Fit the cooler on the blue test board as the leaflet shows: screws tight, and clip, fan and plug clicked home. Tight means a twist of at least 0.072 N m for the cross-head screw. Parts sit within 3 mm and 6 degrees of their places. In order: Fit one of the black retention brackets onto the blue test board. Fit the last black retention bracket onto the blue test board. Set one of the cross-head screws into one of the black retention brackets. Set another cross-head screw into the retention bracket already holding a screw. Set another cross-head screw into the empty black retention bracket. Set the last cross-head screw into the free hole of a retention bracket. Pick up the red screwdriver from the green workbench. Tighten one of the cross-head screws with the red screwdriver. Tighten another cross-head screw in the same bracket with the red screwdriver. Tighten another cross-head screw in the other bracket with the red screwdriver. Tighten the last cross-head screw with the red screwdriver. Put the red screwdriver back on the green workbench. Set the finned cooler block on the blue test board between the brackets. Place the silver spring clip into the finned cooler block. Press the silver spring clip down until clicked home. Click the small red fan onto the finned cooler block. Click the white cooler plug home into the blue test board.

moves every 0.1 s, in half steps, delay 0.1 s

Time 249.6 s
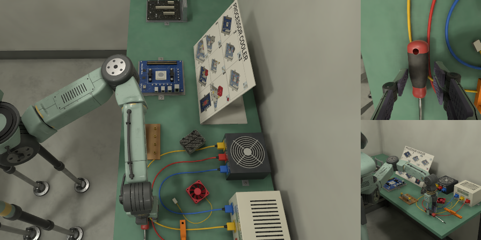C561 R480729288500600500600500501046e461660376

R543466571500478500540e461484549
R555478593500472500540e455494557
R561484602500470500500e454498556
R562490600500472500500e457500548
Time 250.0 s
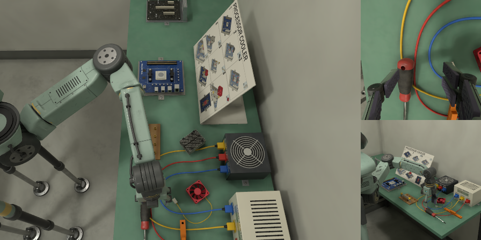C561 R488722301500600500599500515077e454657385

R565492603500470500500e460502542
R565494606500470500500e464502535
R562494603501470499500e470500527
R562494603501470499500e475502523
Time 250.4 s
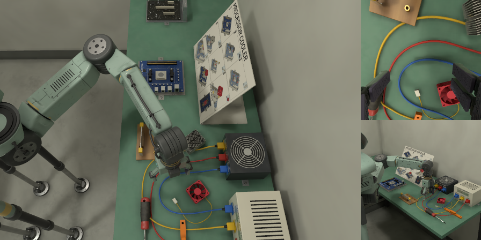C561 R501720322500600499594501535100e445658394

R563494602501472499500e482504516
R559498598501474499500e487504512
R553502587501474499500e495508507
R541504566501480499500e500506503
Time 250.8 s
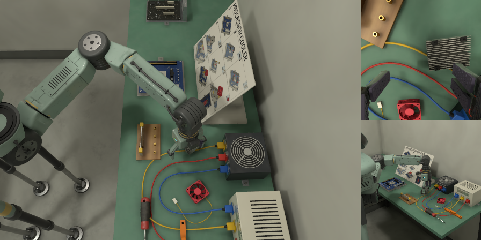C561 R513719343500600499585501553100e441659398

R528504542501488499500e503506500
R513502520501494499500e501500499
hold
hold
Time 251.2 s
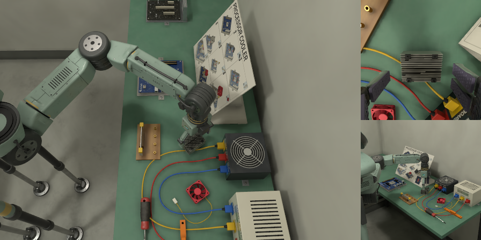C561 R520719354500600500578500562100e441660398

hold
R500522500
R500544500
R500554500
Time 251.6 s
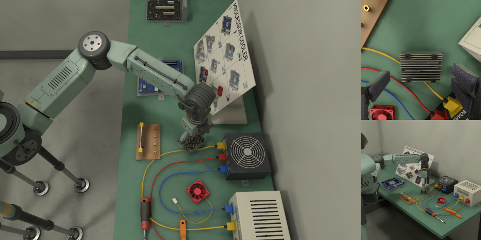C561 R520721354500600500578500562100e441661399

R500546500
R500526500
R500508500e501498499
hold
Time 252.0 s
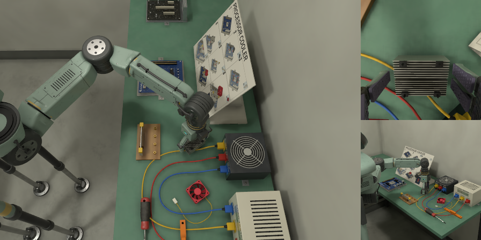C561 R520730354500600500578500562100e441666399

R500500500500500500472
hold
hold
hold
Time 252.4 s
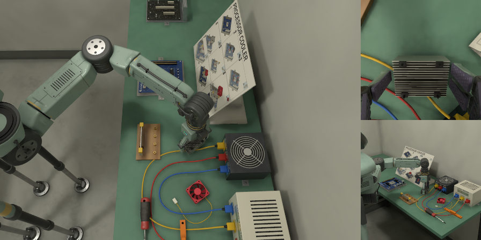C561 R520730354500600500578500562092e441665399

hold
hold
hold
hold
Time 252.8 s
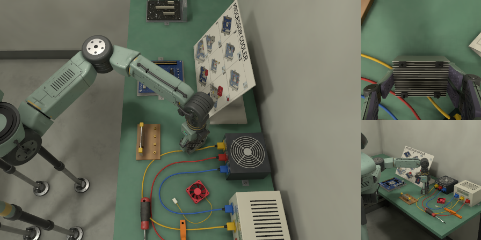C561 R520730354500600500578500562079e441665399

hold
hold
R499482501
R495462510500502500500
R486442535500510500500
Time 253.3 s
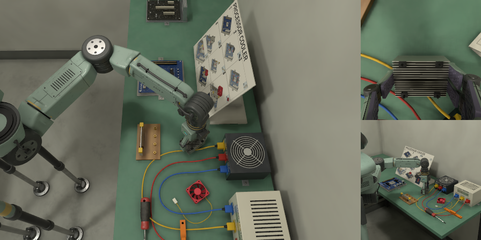C561 R520729354500600500578500562079e441665399

R474434564500516500500e455468525
R465440589500522500500e439472534
R459452600499524501500e433484537
R456472606500524503500e435496535
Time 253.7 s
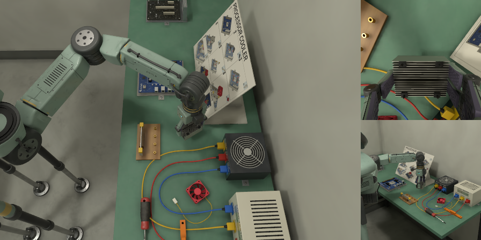C561 R515716366501600500584499554079e433659404

R454488610501524501500e433502534
R455496611500524500500e436508531
R455498611500524500500e434510528
R452498614500524500500e438508524
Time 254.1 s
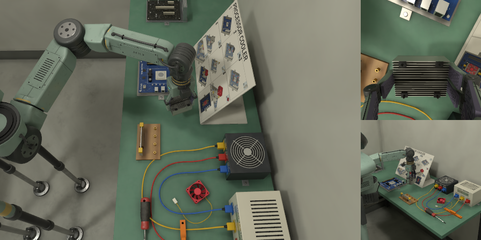C561 R505713388500600499593500538079e418660411

R454500613503524500500e444506519
R452504614503524500500e445514517
R454512610501524501500e453516513
R459522603500522500500e460520512
